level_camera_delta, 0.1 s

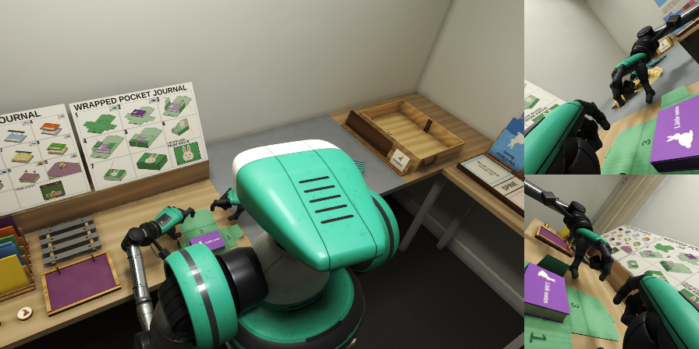R -48 1020 900, -59 81 -5, -81 -59 -5, 42, tips 15 8 117, 15 86 118, 6 44 74, -10 41 66, -21 39 60. L -163 1019 840, 35 81 47, -49 58 -65, 42, tips 15 -8 117, 15 -85 118, 6 -44 74, -10 -40 66, -22 -39 60. Base. Camera 1066, 7 67 74, 100 -10 0

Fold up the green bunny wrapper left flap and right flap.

R511506505t500500500i500500500m500500501l501500500 L490506493500500500501t500500500m500500500r499500500l501500499 B500500500
